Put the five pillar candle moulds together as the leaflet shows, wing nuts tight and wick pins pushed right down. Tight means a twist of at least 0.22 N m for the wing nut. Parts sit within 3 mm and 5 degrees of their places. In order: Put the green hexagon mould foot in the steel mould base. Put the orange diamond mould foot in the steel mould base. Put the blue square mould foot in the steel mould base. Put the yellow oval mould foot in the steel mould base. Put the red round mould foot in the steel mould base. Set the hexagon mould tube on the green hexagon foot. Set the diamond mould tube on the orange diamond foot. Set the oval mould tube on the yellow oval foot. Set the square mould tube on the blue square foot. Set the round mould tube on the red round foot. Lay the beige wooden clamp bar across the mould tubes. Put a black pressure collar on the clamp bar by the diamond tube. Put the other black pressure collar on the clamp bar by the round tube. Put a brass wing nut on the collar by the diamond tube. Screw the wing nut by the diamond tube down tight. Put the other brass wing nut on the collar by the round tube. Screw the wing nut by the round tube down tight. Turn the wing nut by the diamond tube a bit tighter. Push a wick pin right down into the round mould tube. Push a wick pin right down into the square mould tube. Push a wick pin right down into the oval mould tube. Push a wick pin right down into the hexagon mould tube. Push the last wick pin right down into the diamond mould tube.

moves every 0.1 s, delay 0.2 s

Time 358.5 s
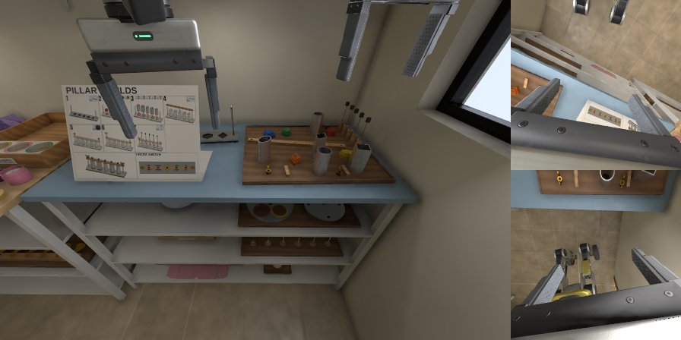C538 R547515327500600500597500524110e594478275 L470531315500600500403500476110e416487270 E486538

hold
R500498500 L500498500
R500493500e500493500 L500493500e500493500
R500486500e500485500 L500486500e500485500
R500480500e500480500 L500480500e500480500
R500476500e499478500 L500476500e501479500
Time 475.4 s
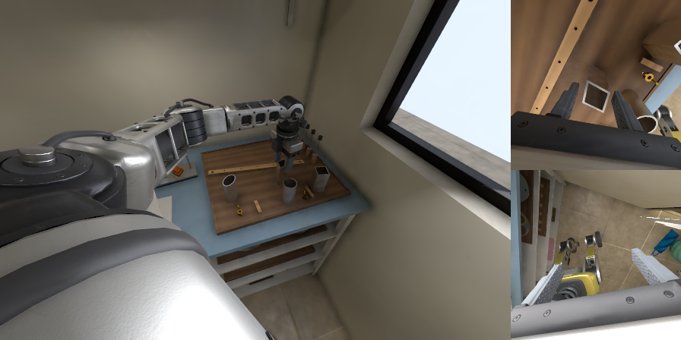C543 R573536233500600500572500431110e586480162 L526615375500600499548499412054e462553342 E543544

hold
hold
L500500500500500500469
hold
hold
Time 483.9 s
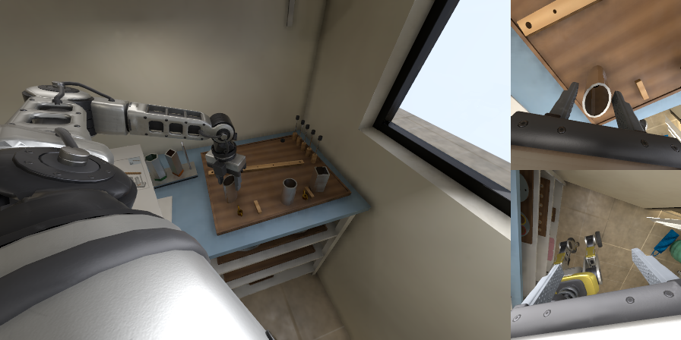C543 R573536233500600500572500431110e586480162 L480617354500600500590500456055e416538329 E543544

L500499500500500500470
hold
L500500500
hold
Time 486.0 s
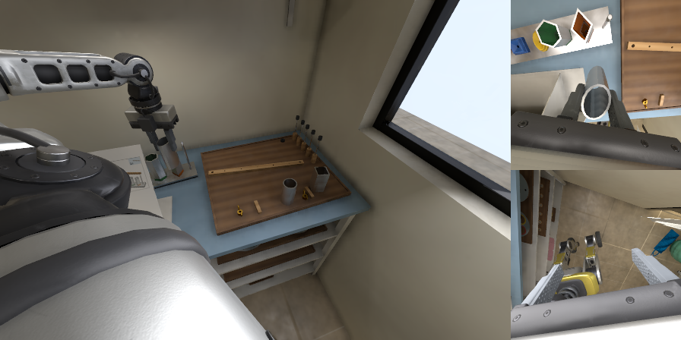C543 R573536233500600500572500431110e586480162 L429583365501600500600499501036e396515302 E543544

L450497511500488500500e498502496
L450502510500488500500e499503499
L451508510500488501500e500505502
L459521509500489501500
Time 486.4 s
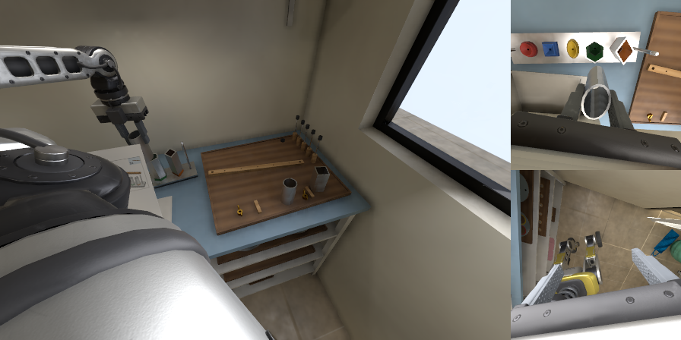C543 R573536233500600500572500431110e586480162 L406582370501600500598499519036e395515300 E543544

L468532507500491501500
L480538504501492501500
L491538502501493500500
L498530501
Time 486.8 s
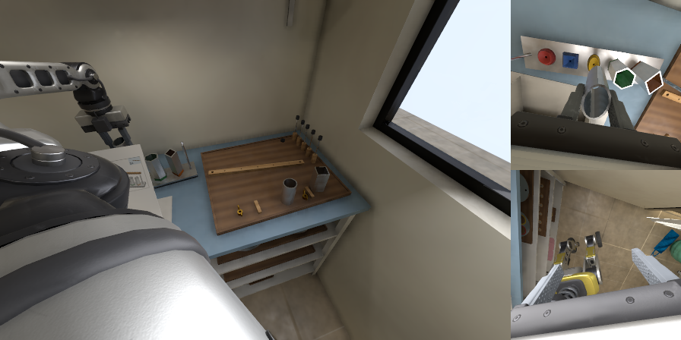C543 R573536233500600500572500431110e586480162 L392595373500600500594500534036e396519304 E543544

L500520500
L501509500
L500502500
hold
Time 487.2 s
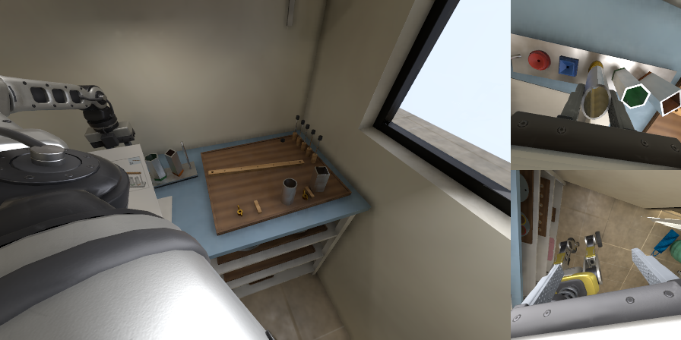C543 R573536233500600500572500431110e586480162 L391604373501600500593499537036e397521307 E543544

hold
L501507500
L501514500500499500500
L500514500
L500511500
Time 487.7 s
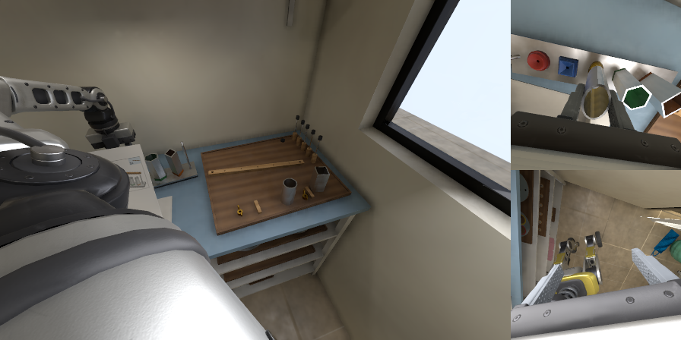C543 R573536233500600500572500431110e586480162 L392606373501600500593499537036e397522308 E543544

L500509500
L500507500
L500506500
L500506500
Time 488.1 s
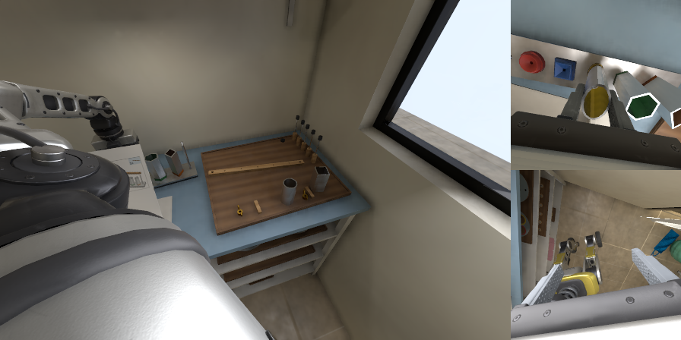C543 R573536233500600500572500431110e586480162 L392611373501600500593499537036e398523310 E543544

hold
hold
hold
L500500500
